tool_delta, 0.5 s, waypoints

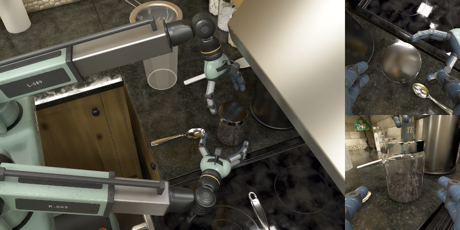R 119 991 701, 34 18 92, 94 0 -34, 115, tips 0 -66 145, 12 66 146, -12 66 146. L 126 875 785, 29 91 -28, -69 0 -73, 112, tips 0 65 146, 12 -64 147, -12 -64 147. Camera 1045, -4 77 64, 100 5 0

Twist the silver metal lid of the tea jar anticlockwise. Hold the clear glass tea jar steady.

R502502546500500500477t500515502i500486502m500486502 L501497547498500505482t500489501i500511501m500511501
